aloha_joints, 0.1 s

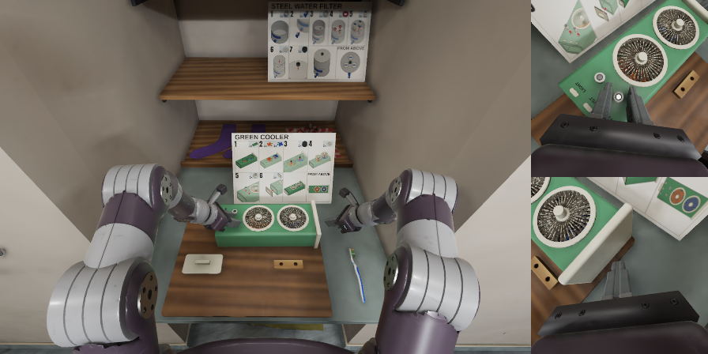R joints 21 45 28 80 73 37 44, 549 -236 79, 39 47 -79, 77 -64 0, 0. L joints 5 29 41 84 88 32 42, 534 110 114, 39 -50 -77, -79 -61 -1, 28. Torso joints 752. Base. Camera 26 -1 813, 72 0 -69, 0 -100 0
[0.085, 0.499, 0.722, 1.473, 1.536, 0.559, 0.740, 0.30, 0.363, 0.778, 0.493, 1.403, 1.277, 0.647, 0.777, 0.00, 0.752, 0.000, 0.000, 0.000]

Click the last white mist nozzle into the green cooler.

[0.084, 0.470, 0.693, 1.506, 1.498, 0.560, 0.785, 0.30, 0.363, 0.778, 0.493, 1.403, 1.277, 0.647, 0.776, 0.00, 0.752, 0.000, 0.000, 0.000]
